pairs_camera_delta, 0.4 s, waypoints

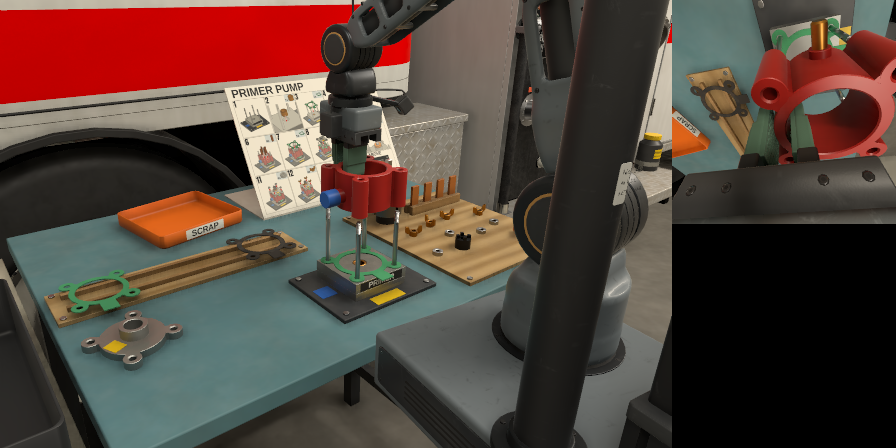R 21 -94 915, -1 92 40, 60 33 -73, 15. Base. Camera 466, 1 -92 -39

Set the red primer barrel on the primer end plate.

position x=-1 y=+50 z=+20 rotation rx=-0.9 ry=+0.6 rz=-0.1 grip=-15 | base forward=+0 left=+0 turn_left=+0.0
